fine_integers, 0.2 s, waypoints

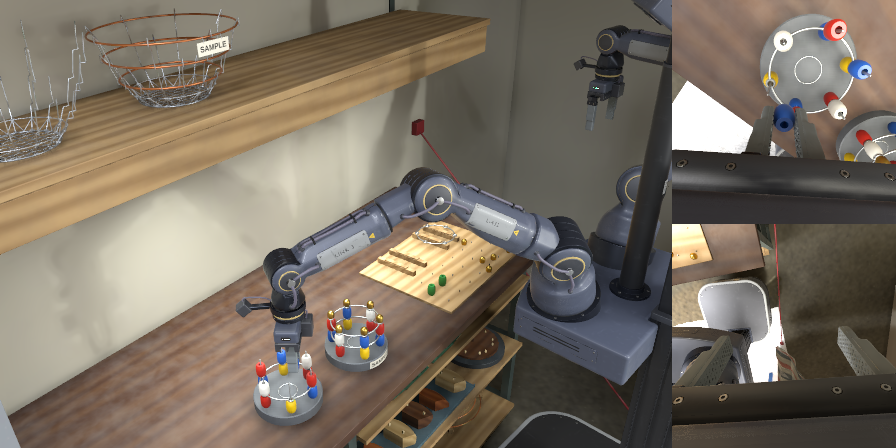R 278 -375 378, 0 0 -100, 0 -100 0, 110. L 350 719 145, 0 -1 -100, 68 -73 0, 21. Base. Camera -429 1287 993, 65 -59 -48, -69 -73 -4
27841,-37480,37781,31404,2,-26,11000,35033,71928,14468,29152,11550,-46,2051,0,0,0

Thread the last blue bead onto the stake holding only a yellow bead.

27844,-37491,37779,31395,4,-20,11000,34475,74117,14335,29191,11580,9,1029,-1,5,0
